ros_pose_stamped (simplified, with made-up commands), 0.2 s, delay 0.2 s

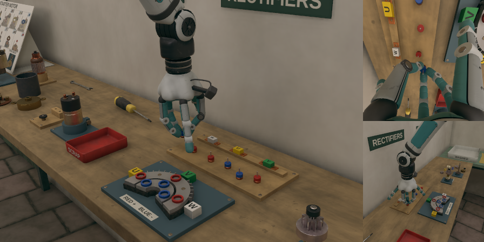R 617 104 888, 1 0 -100, -69 72 -1, 11, tips 0 -13 147, 101 -33 139, 8 11 146, -8 12 147, -101 -33 139. Camera 98 -645 1309, 52 76 -40, 81 -59 -5
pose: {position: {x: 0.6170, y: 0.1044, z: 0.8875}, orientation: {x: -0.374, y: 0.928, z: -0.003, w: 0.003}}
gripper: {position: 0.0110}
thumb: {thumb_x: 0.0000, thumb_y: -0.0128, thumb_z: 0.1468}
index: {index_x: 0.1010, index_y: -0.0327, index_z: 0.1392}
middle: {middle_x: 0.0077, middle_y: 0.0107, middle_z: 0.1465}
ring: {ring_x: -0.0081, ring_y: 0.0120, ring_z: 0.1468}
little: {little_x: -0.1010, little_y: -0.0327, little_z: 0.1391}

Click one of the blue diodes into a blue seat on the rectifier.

pose: {position: {x: 0.5486, y: 0.0438, z: 0.9052}, orientation: {x: -0.335, y: 0.942, z: -0.002, w: 0.002}}
gripper: {position: 0.0000}
thumb: {thumb_x: 0.0000, thumb_y: -0.0038, thumb_z: 0.1418}
index: {index_x: 0.0936, index_y: -0.0309, index_z: 0.1435}
middle: {middle_x: 0.0040, middle_y: 0.0053, middle_z: 0.1431}
ring: {ring_x: -0.0037, ring_y: 0.0056, ring_z: 0.1431}
little: {little_x: -0.0940, little_y: -0.0310, little_z: 0.1433}
